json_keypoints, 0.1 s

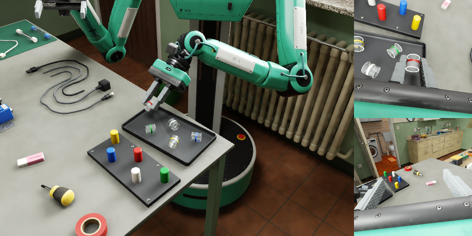R 442 -405 252, 95 30 -7, 31 -95 9, 110. L 571 -132 58, 68 -47 -57, -53 -84 6, 25. Camera 1298 46 614, -77 -11 -63, -14 99 0
{"right": {"points": [328.4, -441.5, 261.0, 422.5, -343.6, 246.8, 462.4, -466.8, 258.1]}, "left": {"points": [490.1, -75.4, 126.0, 559.2, -150.4, 59.0, 583.0, -112.7, 56.3]}}

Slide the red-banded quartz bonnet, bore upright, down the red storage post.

{"right": {"points": [328.3, -441.9, 260.7, 422.4, -344.1, 246.5, 462.4, -467.2, 257.9]}, "left": {"points": [491.4, -78.1, 132.5, 562.0, -149.7, 64.1, 582.4, -116.0, 61.3]}}
